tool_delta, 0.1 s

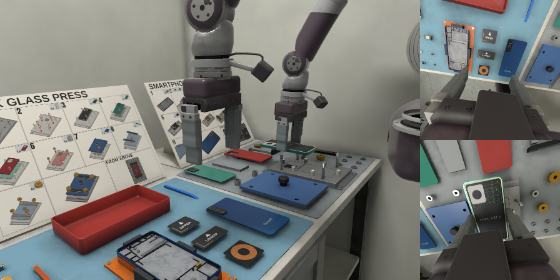R 218 236 834, -5 100 4, 67 1 74, 72. L 3 147 503, 0 100 1, 65 0 76, 94. Base. Camera 322, -1 25 97, 100 4 0

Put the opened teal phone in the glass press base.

R458517506500499498494 L500500500500500500500 B500500500
